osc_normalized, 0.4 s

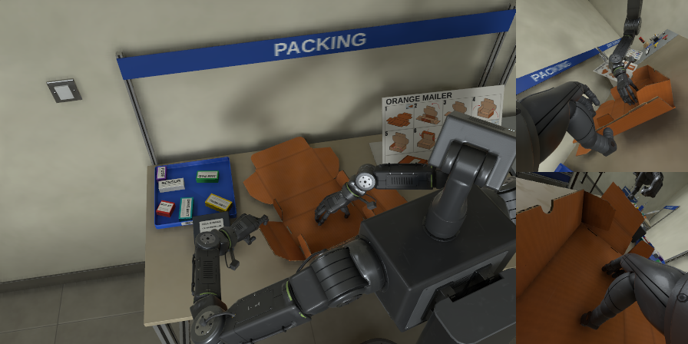R 459 -35 13, 2 2 -100, 16 99 3, 81, tips 13 -7 102, 18 87 105, 3 90 105, -10 90 102, -23 88 86. L 449 228 127, 17 -55 -82, -24 78 -57, 29, tips 13 -11 91, 13 -67 91, 5 -36 62, -8 -34 55, -18 -33 50. Base. Camera -295 492 1327, 61 -22 -76, -40 -92 -5

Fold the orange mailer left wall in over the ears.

[-0.002, 0.002, 0.001, 0.000, 0.000, 0.000, -1.00, 0.000, 0.000, 0.000, 0.000, 0.000, 0.000, 0.000, 0.000, 0.000, 0.000, 0.000, 0.000, 0.000, 0.000, 0.000, 0.219, -0.130, 0.065, 0.269, -0.078, -0.056, 0.46, 0.000, -0.038, 0.000, 0.002, 0.036, -0.006, 0.000, 0.000, 0.000, 0.000, 0.000, -0.006, -0.001, 0.001, -0.006, 0.000, 0.000, 0.000]
